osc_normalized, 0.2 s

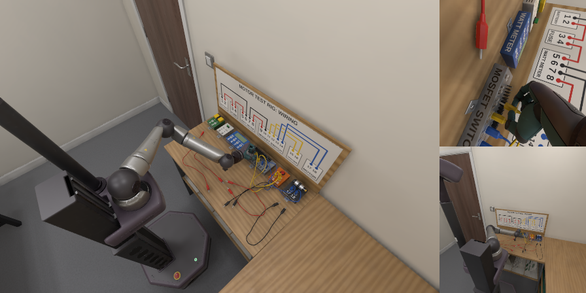R 700 -100 890, 69 -56 -46, 61 79 -6, 2, tips 18 34 107, 18 58 108, 7 45 62, -10 44 56, -22 42 50. Base. Camera 174 -523 1862, 33 50 -80, 78 -62 -7

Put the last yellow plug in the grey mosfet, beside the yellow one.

[-0.005, 0.002, -0.036, 0.000, 0.000, 0.000, 1.00, 0.000, 0.000, 0.000, 0.000, 0.000, 0.000, 0.000, 0.000, 0.000, 0.000, 0.000, 0.000, 0.000, 0.000, 0.000, 0.000, 0.000, 0.000]
